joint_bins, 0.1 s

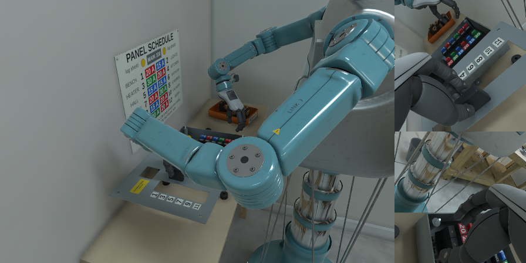R joints 66 35 -89 93 105 -72 -86, 340 -105 109, 0 0 -100, -73 69 0, 52, tips 15 13 124, 24 80 126, 6 81 126. L joints 43 52 -46 88 96 -76 -71, 429 266 144, 1 0 -100, 3 100 0, 9, tips 15 -34 124, 24 -57 125, 6 -58 125. Torso joints 450. Base. Camera 137 806 631, 32 -80 -51, -94 -35 -3

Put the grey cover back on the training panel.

131 132 123 132 130 123 115 138 128 128 128 128 128 128 128 128 128 129 121 124 133 121 132 139 0 128 128 128 128 128 128 128 128 128 128 128 128 128
